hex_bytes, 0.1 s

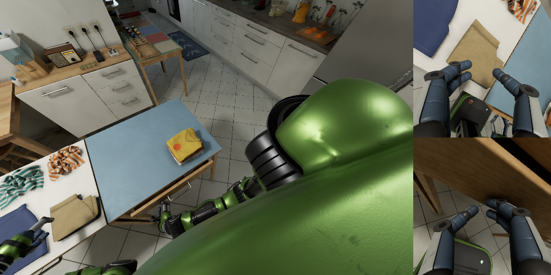R -265 898 83, -46 60 65, 47 -46 75, 12, tips 0 -15 145, 12 14 147, -12 14 146. L -636 653 -16, -28 85 45, 40 -32 86, 37, tips 0 28 145, 12 -26 147, -12 -26 146. Base. Camera 1620, 0 85 53, 100 0 0

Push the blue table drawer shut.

81F81583D7E082E7FFE23800800800800800800800800800800800800800800800B5D800800800800800800800800800800800800
